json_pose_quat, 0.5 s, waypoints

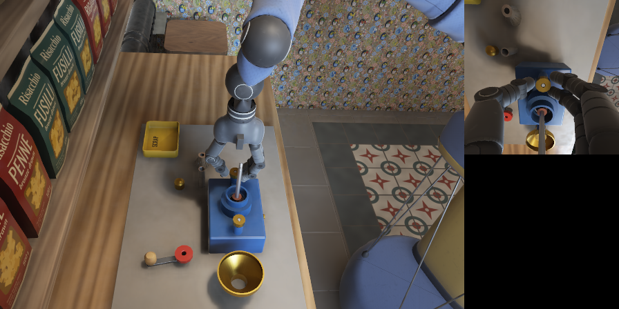R 774 -225 133, 1 0 -100, -94 33 0, 24, tips 0 -24 176, 15 24 178, -15 22 177. Camera 1049 344 843, -29 -63 -72, -93 36 7
{"arm": {"position": [0.774, -0.225, 0.133], "rotation": [0.003, -0.578, 0.816, 0.000], "gripper": 0.024, "thumb": [0.000, -0.024, 0.176], "index": [0.015, 0.024, 0.178], "middle": [-0.015, 0.022, 0.177]}}

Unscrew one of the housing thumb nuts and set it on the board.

{"arm": {"position": [0.772, -0.226, 0.133], "rotation": [0.003, -0.182, 0.983, -0.001], "gripper": 0.015, "thumb": [0.000, -0.018, 0.175], "index": [0.015, 0.018, 0.176], "middle": [-0.015, 0.018, 0.176]}}
